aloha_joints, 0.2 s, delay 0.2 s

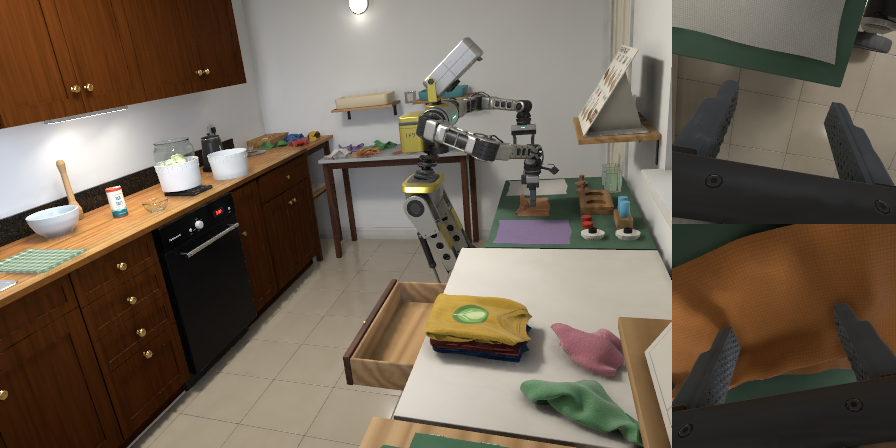R joints 73 34 -95 94 75 -77 60, 443 -136 825, 0 0 -100, 4 -100 0, 72. L joints 88 76 -93 114 97 -79 -53, 379 303 949, 0 -21 -98, -100 -1 0, 66. Torso joints 426. Base. Camera 567 -2293 1501, -41 86 -31, 91 39 -14
[1.536, 1.332, -1.623, 1.988, 1.699, -1.371, -0.929, 0.60, 1.277, 0.597, -1.658, 1.639, 1.309, -1.344, 1.046, 0.65, 0.426, 0.000, 0.000, 0.000]

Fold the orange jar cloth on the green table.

[1.535, 1.332, -1.623, 1.988, 1.698, -1.370, -0.930, 0.60, 1.298, 0.494, -1.639, 1.625, 1.314, -1.404, 1.125, 0.61, 0.426, 0.000, 0.000, 0.000]
